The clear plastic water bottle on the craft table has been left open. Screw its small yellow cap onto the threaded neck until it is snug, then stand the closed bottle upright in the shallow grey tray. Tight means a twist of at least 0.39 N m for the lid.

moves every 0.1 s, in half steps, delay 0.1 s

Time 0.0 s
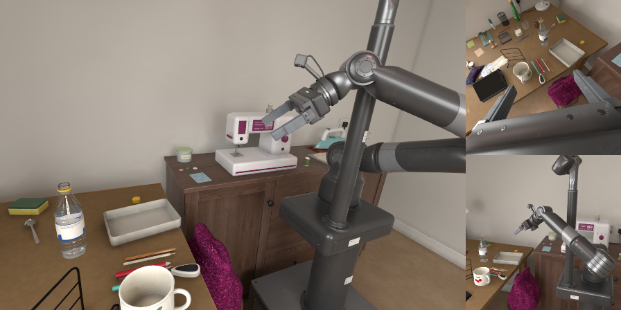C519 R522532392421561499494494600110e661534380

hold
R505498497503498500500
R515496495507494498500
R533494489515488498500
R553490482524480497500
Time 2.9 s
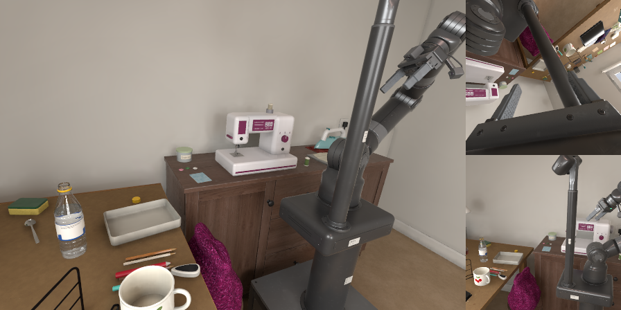C519 R616505436436576485506486401090e687516520

R413506581540446509500e392496602
R401508567537450509497e389496586
R391512554536452510500e391494572
R386514541535454509500e392492559
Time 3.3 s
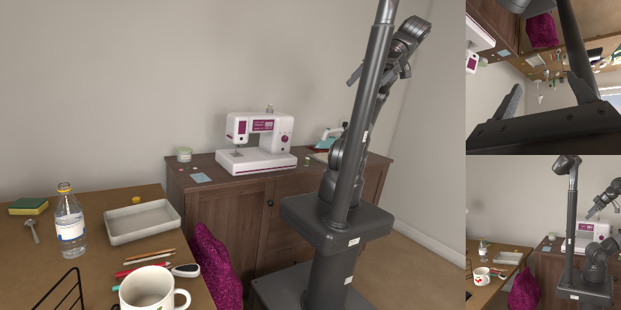C519 R598506451438576482542513410087e665515541

R383516530532458509500e395490546
R380516522529460509497e399488536
R378518515529460509500e402488526
R376520508529462509500e405484517
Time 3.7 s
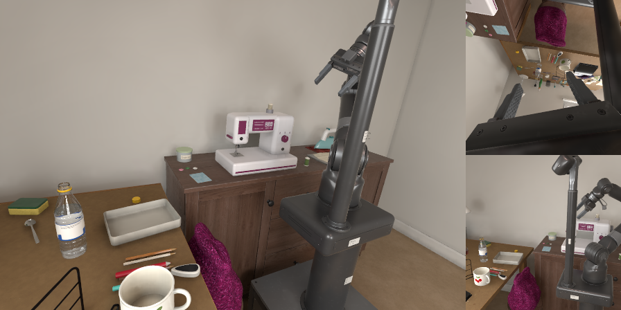C519 R575509457439576480565534432084e644513551

R375520499529464509500e438476501
R375522497526464510497e461468487
R376522495526466510500e472462478
R376524495525466508500e474456472
